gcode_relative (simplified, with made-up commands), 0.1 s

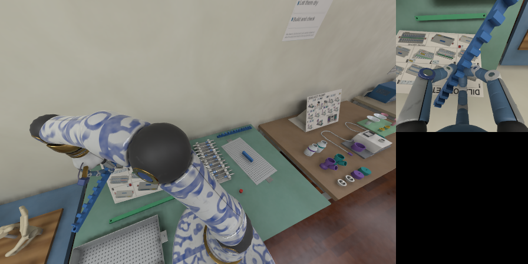R 400 372 294, 13 -3 -99, 51 86 4, 11, tips 0 -19 147, 8 7 143, -8 7 143. Base. Camera 17 123 768, 67 -25 -70, -34 -94 0

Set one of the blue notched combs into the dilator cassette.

G91 G1 X-18.1 Y4.7 Z-9.0 A-0.9 B0.4 C7.3 S0.0
M100 (index) 1.3 -0.9 -0.2
